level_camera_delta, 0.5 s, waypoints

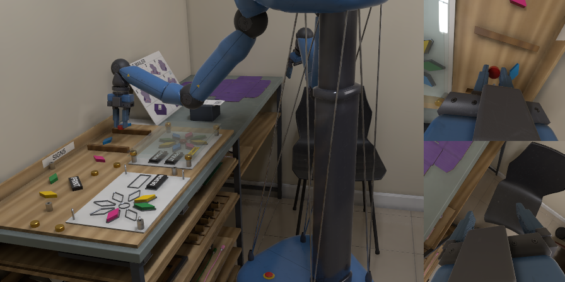R 392 562 2420, -6 87 49, 90 -17 41, 94. L -397 614 1888, -9 98 -15, -97 -5 23, 27. Base. Camera 1533, -2 35 94, 100 5 0

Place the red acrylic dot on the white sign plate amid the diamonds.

R500500500 L533501312500484511494 B500500500
